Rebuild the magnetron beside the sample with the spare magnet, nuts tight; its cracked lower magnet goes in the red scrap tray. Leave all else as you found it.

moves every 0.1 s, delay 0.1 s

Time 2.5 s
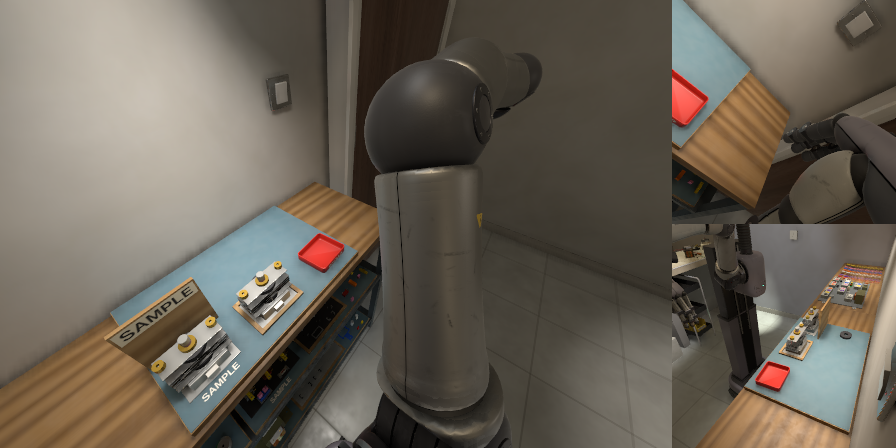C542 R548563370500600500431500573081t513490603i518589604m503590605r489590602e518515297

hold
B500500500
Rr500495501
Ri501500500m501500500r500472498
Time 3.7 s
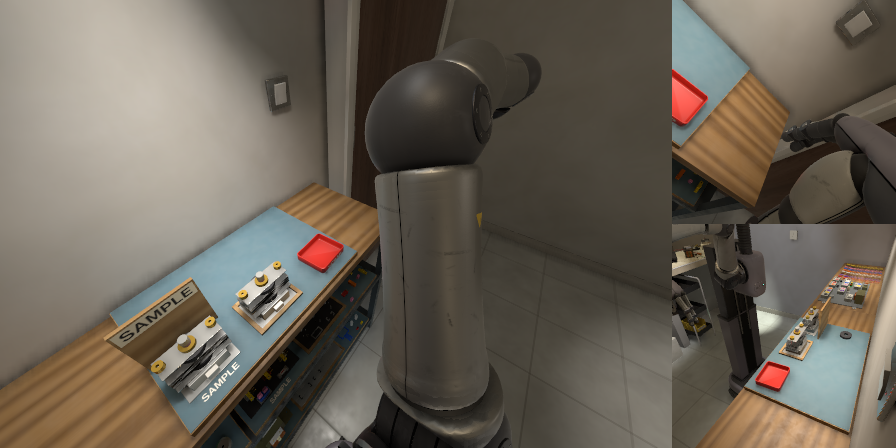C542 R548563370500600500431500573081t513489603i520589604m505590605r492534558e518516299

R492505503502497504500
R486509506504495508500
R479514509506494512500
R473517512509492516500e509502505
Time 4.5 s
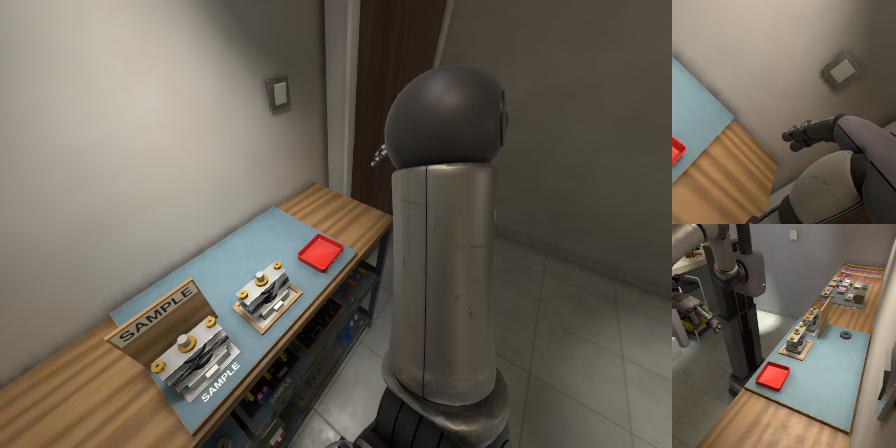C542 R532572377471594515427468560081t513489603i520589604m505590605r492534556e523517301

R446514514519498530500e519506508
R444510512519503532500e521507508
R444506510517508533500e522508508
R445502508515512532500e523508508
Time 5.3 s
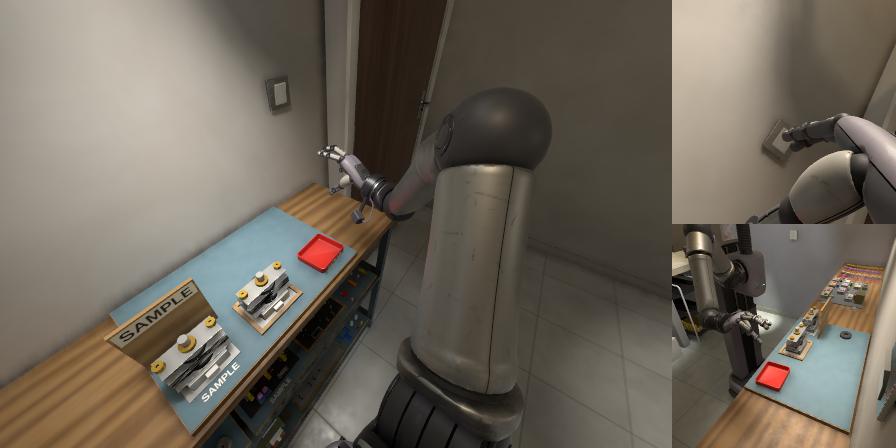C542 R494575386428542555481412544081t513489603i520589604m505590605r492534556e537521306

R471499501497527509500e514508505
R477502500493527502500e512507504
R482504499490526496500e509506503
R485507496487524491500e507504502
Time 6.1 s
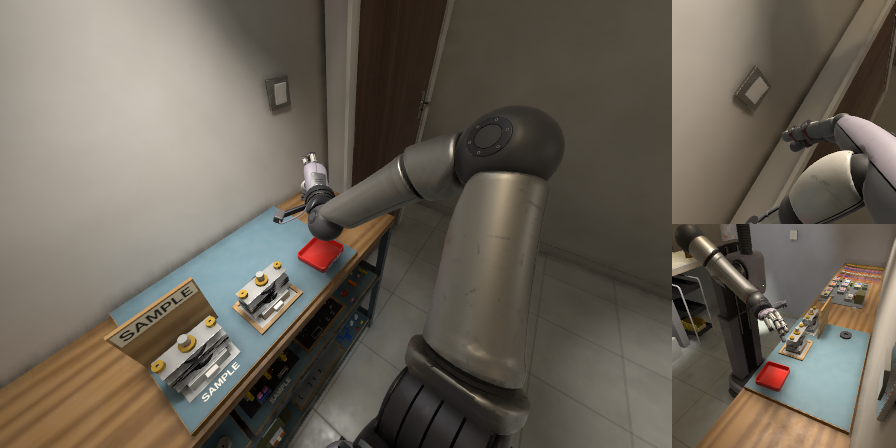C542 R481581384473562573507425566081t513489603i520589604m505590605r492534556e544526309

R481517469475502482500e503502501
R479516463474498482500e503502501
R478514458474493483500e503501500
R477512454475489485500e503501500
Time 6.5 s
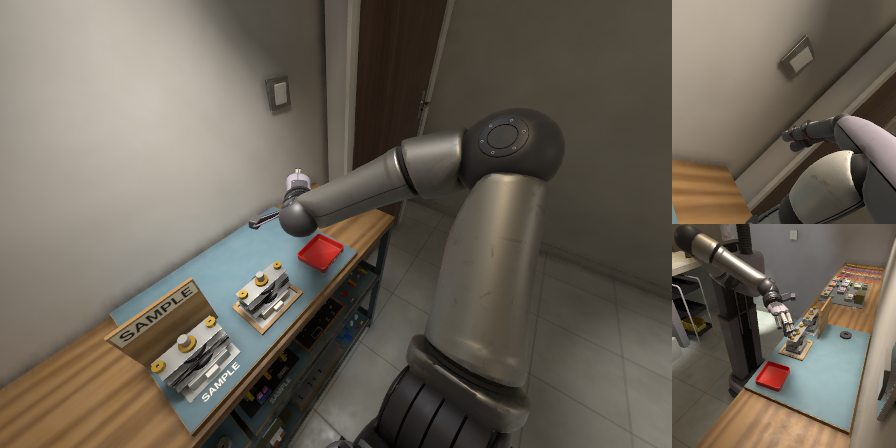C542 R475587374488583554495445583081t513489603i520589604m505590605r492534556e545526310

R476508452476486487500e503501500
R477505451478484489500e503501500
R478502451480483491500e503501500
R481499453482482492500e503501500
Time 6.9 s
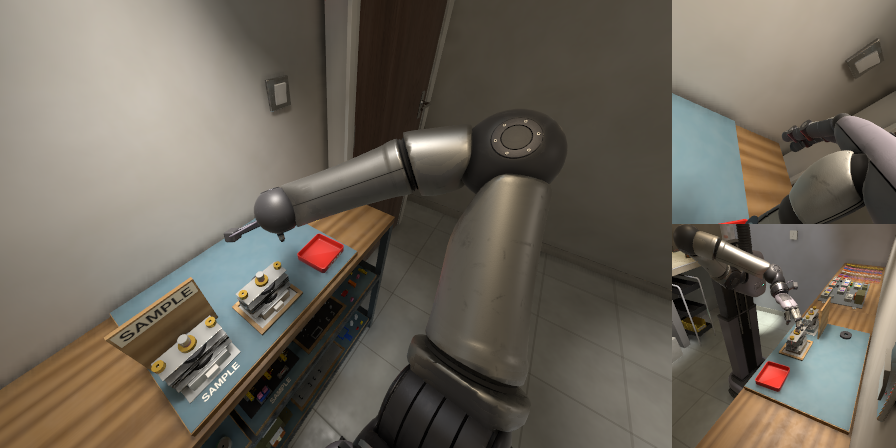C542 R467590357495596528474472592081t513489603i520589604m505590605r492534556e545527310

R483497456484483494500e503501500
R485495461486484495500
R487495465489485497500
R490495471491487498500
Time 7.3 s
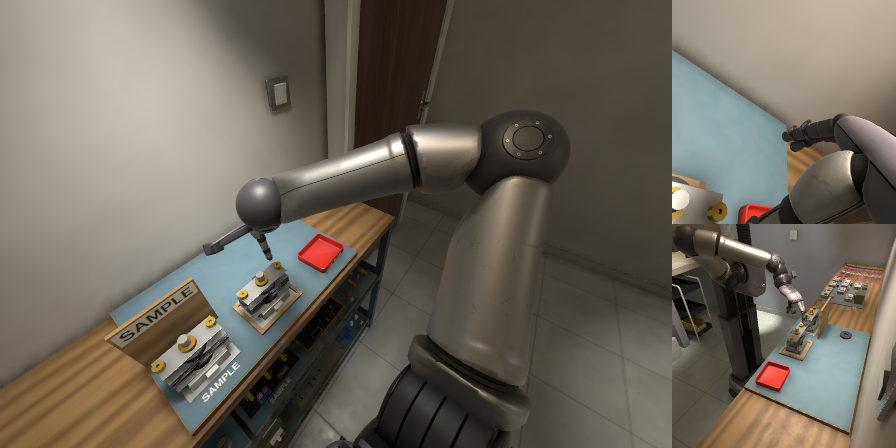C542 R462589341499600509454492588081t513489603i520589604m505590605r492534556e546527309

R492496476493490499500
R494496483495493499500
R496498489497495499500
hold
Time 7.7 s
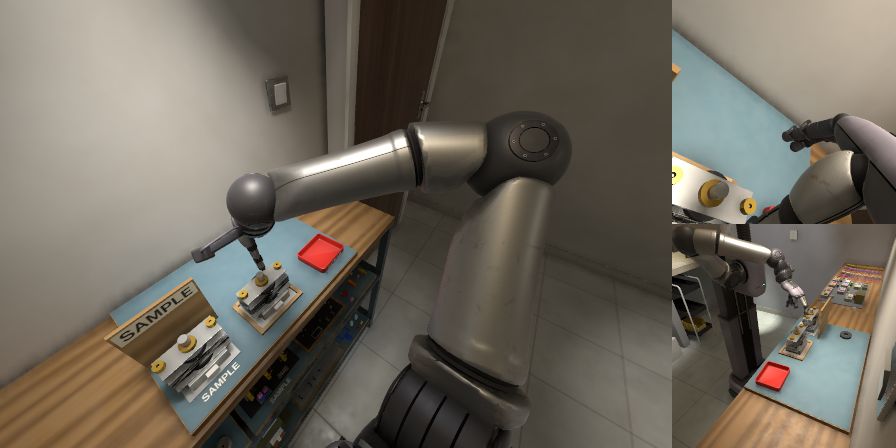C542 R459588333500600501444499583081t513489603i520589604m505590605r492534556e547527309

R499499498
hold
hold
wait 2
R499506500t500505501i500492501m500495500e500506505
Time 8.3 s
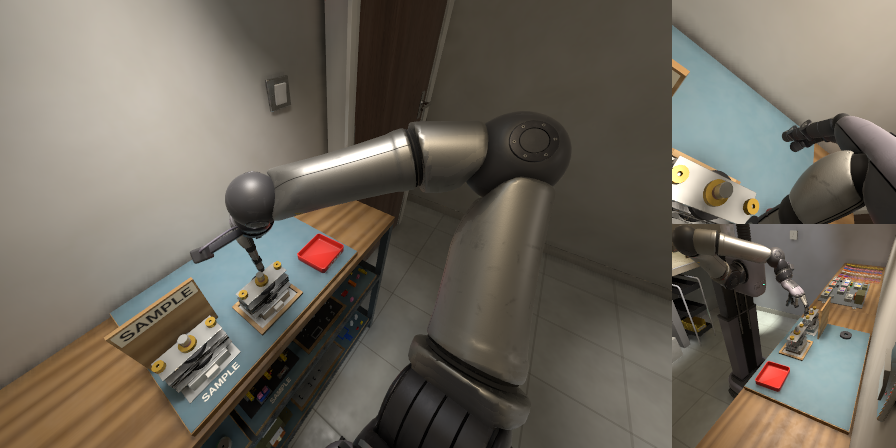C542 R459588333500600500442500582081t513489603i520589604m505590605r492534556e547527310

R499514501t500512501i500485501m500488500e500513511
R499527502t500511501m500488500e499521519
R498535503t500513500i500489500m500488500e496522520
R498536503t500512500i500489500m500488500
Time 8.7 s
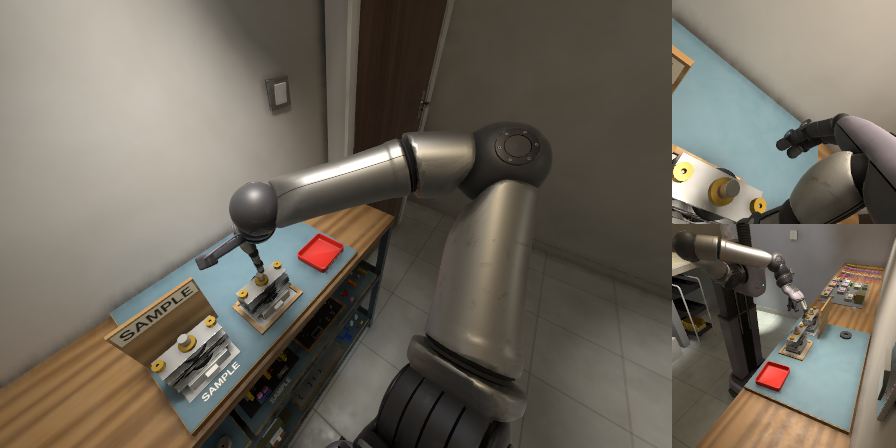C542 R459595334500600500442500582062t513501605i520574605m505577605r492534556e546533315

R498530503t500512500i500488500m500488500
R499518501t500513500i500489500m500488500
Ri500495500m500495500
R500502499t500503500i500497500m500495500
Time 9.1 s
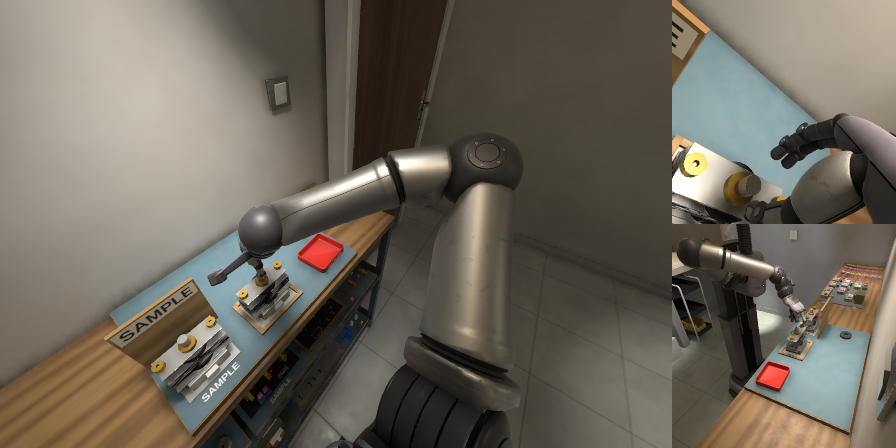C542 R458604334500600500442500582035t513516605i520561605m505564605r492534556e544535317

Rt500503500m500496500
Rt501509499i500494499m500494499r500500499
R499501499t500503500i500498500m500497500r500501500
R499507499t500506499i500496499m500496499r500500499
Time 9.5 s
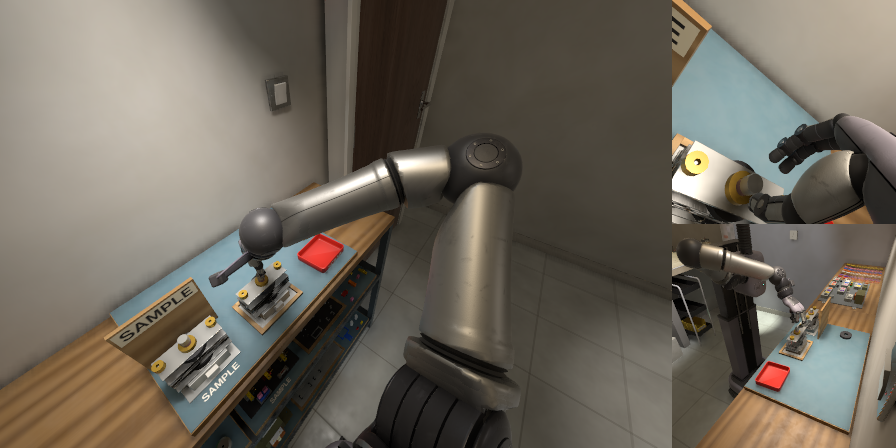C542 R458604334500600500442500582026t513521604i520558605m505559605r492534555e544535317

R499514498t499498500i500501500m500500501r500500501
R499518498
R499517498t500502500i500498500m500497500
R500512499t500509501i500490501m500494500
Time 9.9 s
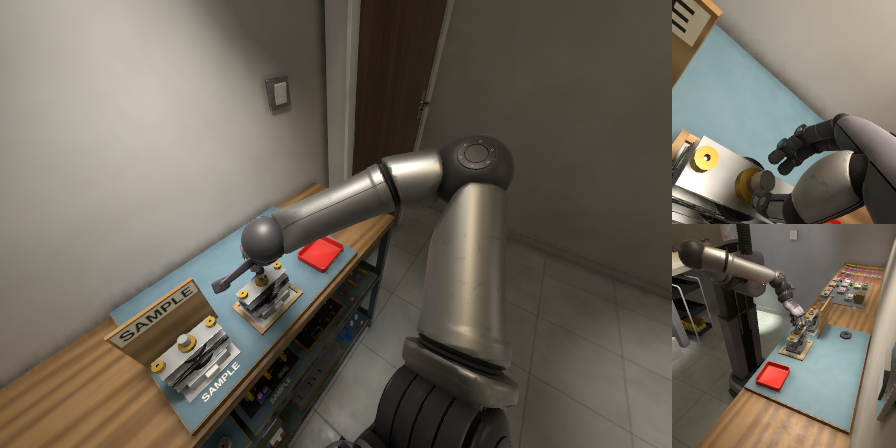C542 R458609334500600500442500582025t513521604i520558605m505558606r492534556e542537319

Rt500510500
R500502499t500504500i500495500m500495500
Ri500497499m500494499
Rt500507498i499495498m500497499r500500499
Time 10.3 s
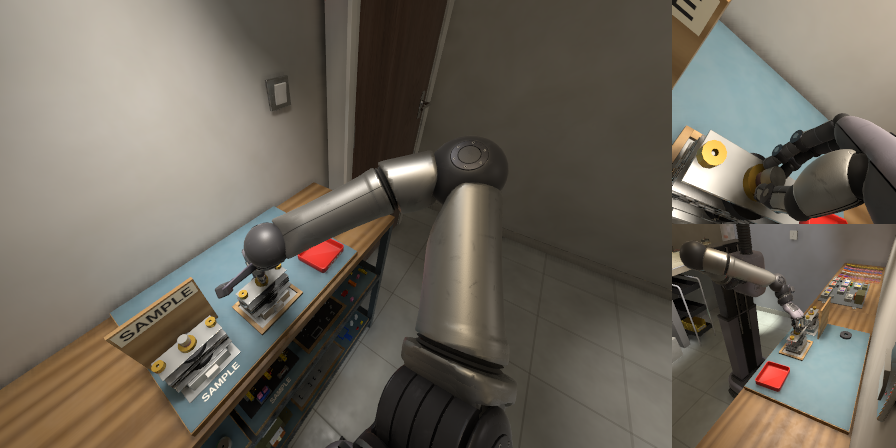C542 R458611334500600500442500582012t513527605i520551606m505552606r492534556e542537319

Rt501514496i499491498m500496498r500500497
Ri499492498
hold
Rm500496498r500500498
Rr500500498
R499498500r500500498
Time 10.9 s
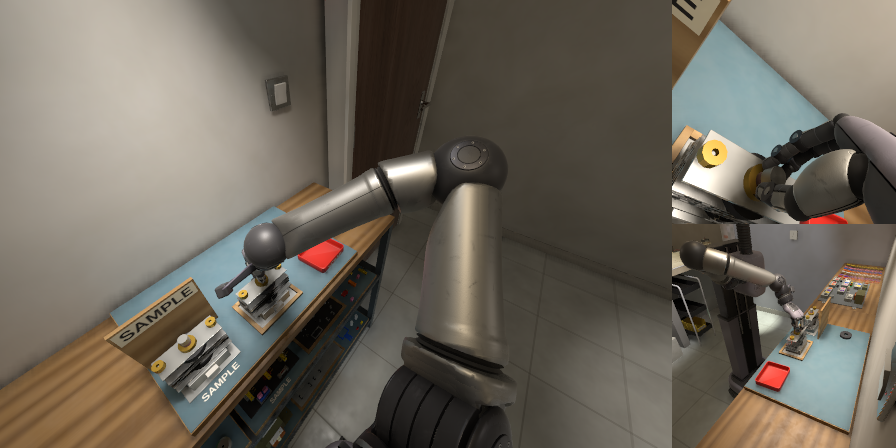C542 R458611334500600500442500582009t513528605i521549606m505551605r492534552e542537319

R499497500
R499496500r500500498
R499496500t501514495i498492497r500500498
R499495499t502516494m500496498
R499493499t502517494i498490496m500495498r500501498
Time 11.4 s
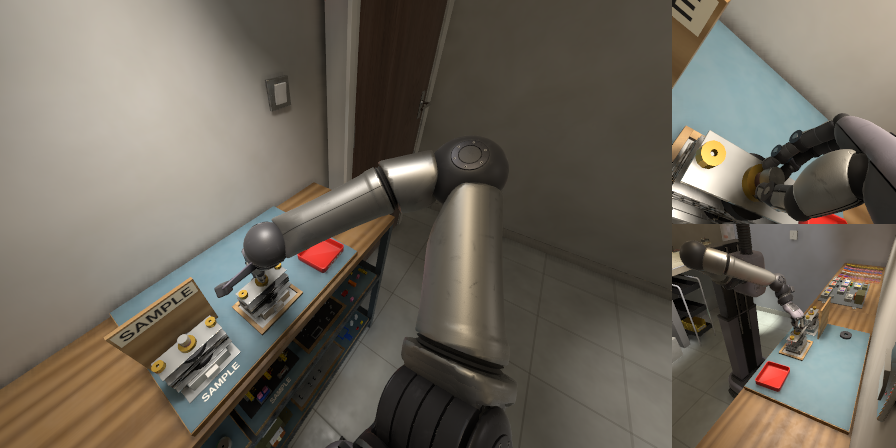C542 R458610334500600500442500582009t513528605i521549606m505550605r492534550e542537319

R500493499t502518493
R500495500t502515495i498492497m500496498
Rt502512496i498493497r500501499
Rt503511496r500501499
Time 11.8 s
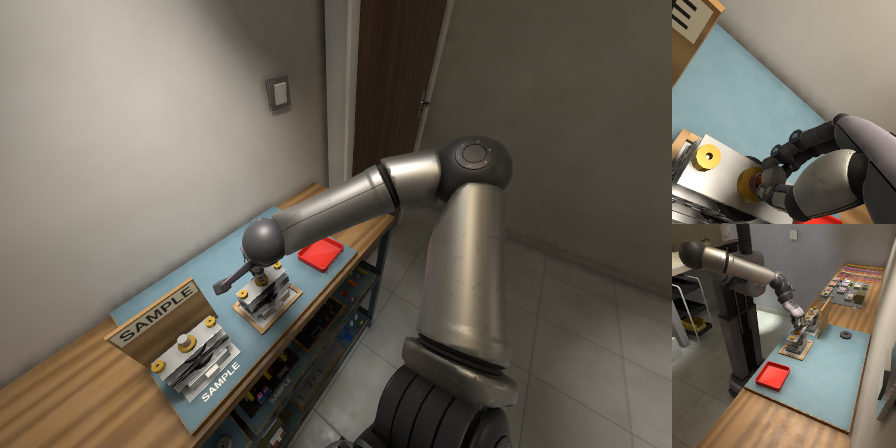C542 R458608334500600500442500582008t512529604i521549606m506551605r492535548e543536318

hold
Rr500501499
hold
R499498499
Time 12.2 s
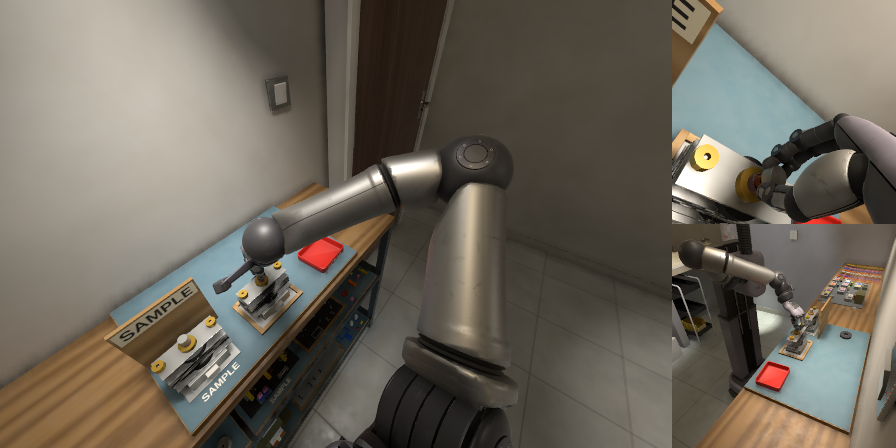C542 R458608334500600500442500582009t512529604i521549605m506551604r492536547e543536318

R498491500
R495484503500501500500
R484483513501504500500
R472489523500507500500t503512496m499496499
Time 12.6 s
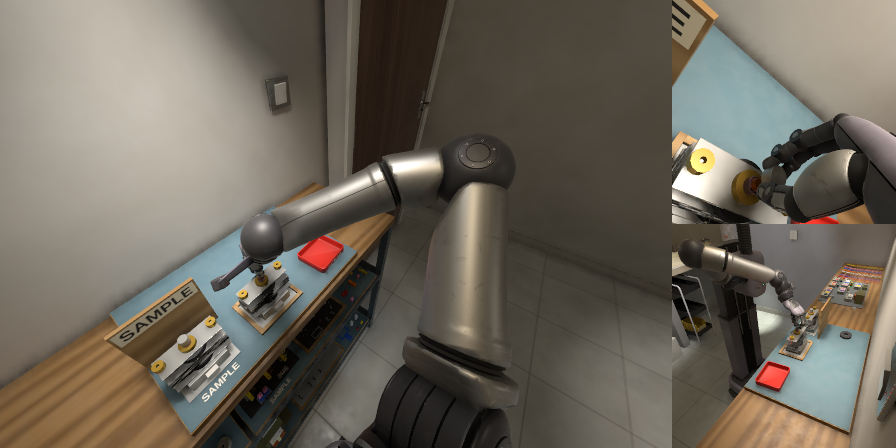C542 R458606335500600500443500582009t512529604i521549605m506551604r492536547e543536318

R461501532500509500500
R457513536500510500500
R457522537501511500500t504513496i498492497
R458526536501511500500t504515495i497491497m500495498
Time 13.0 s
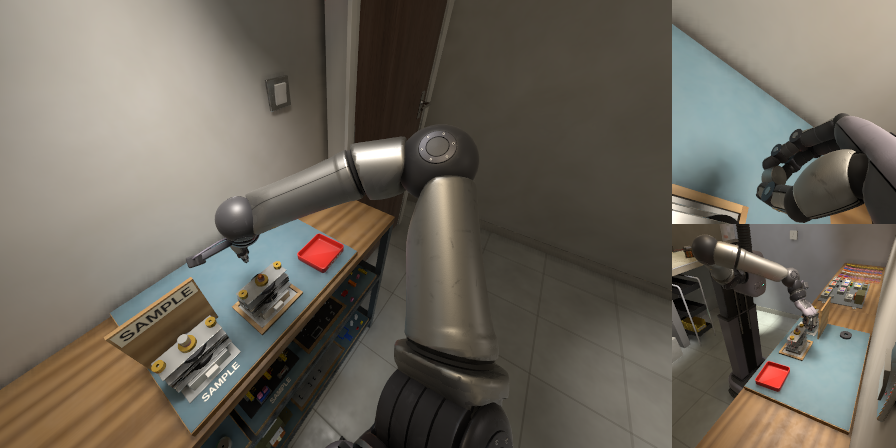C542 R445606346501600500452501588009t513529604i521549605m505551605r492536547e524535319

R458529535501510501500t504516494i497490496
R459532534501510501500t503517494i497489496m500494498
R461535534501510501500
R462538532501510501500t502516494
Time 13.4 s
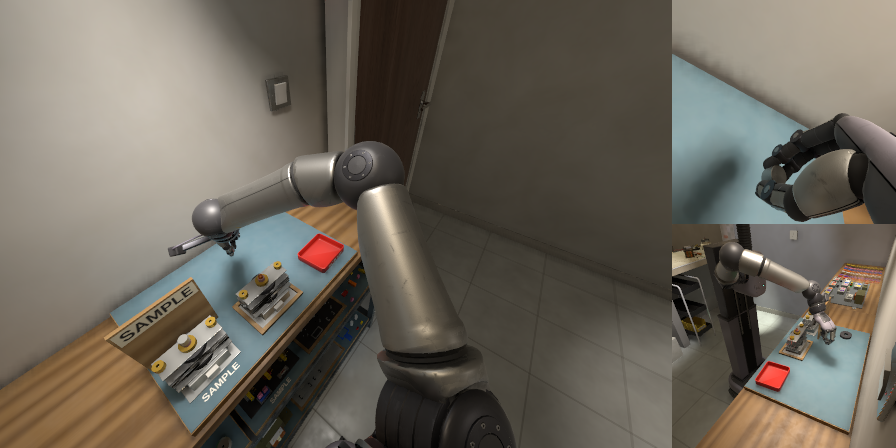C542 R432615357500600500462500593008t514529604i520550606m505550605r492536547e510541321

R465540530501509500500
R468540527501508500500
R477533520501506500500
R486525512t501512496i498491497m500496498
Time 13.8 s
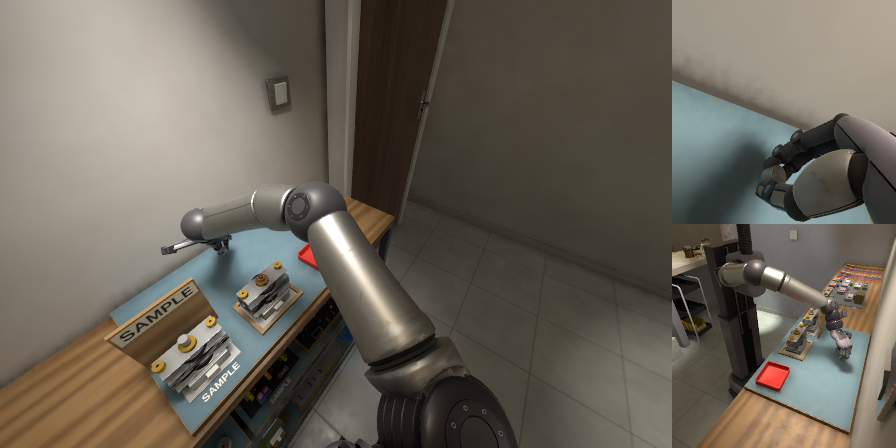C542 R419630369501600500474500596008t514530604i520550606m505550605r492536547e489561319

R494514505t500504499i499497499m500499499
Rt500499500i500501500m500501500
Rt500498500i500502500m500502500
Rt501497500i500504500m500503500
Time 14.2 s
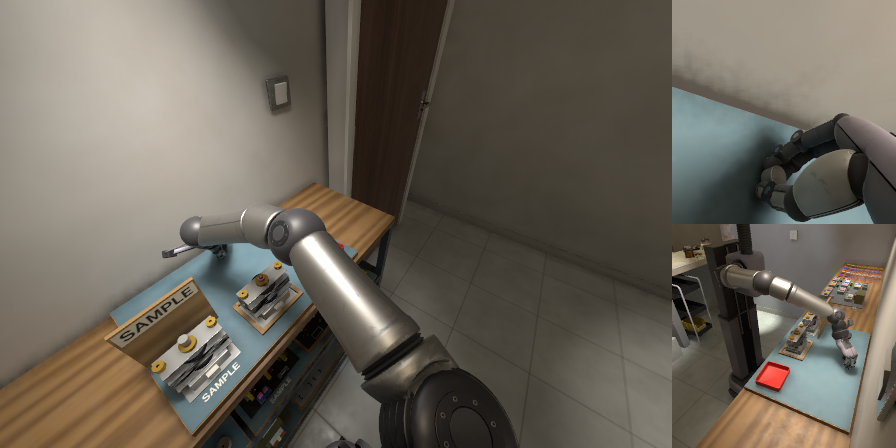C542 R416635372500600500476500597011t513528605i520551606m505551605r492536547e487565318

R500500500t501497500i500505500m500505500
Rt500493500i500509500m500507500r500499504
Rt500492500i500509500m500504501r500497505
Rt499492500i500508500r500498506
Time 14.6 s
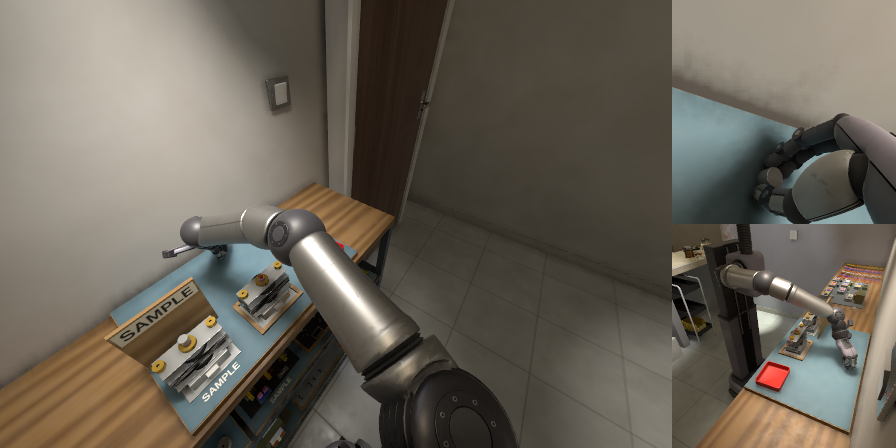C542 R416635372500600500476500597021t513524604i520556605m505557605r492536548e487565318

R500498499t499493500i500507499m501502500r500499505
R500491499r500500504
R501481497500501500500t499500500i500499500
R509469487500505500500t500502500i500497501
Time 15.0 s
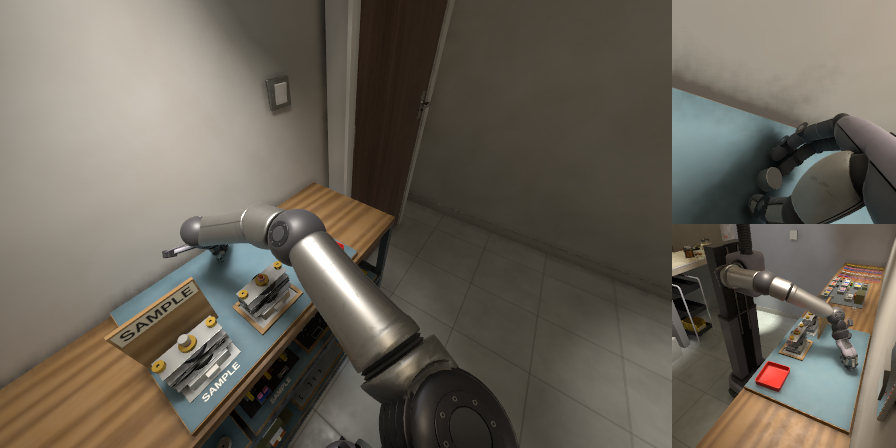C542 R416635372500600500476500597032t513517604i520563605m505559605r492534554e487565318

R518463474500511500500
R524463466500521500500i500498500
R526468463500532500500
R525474465500541500500
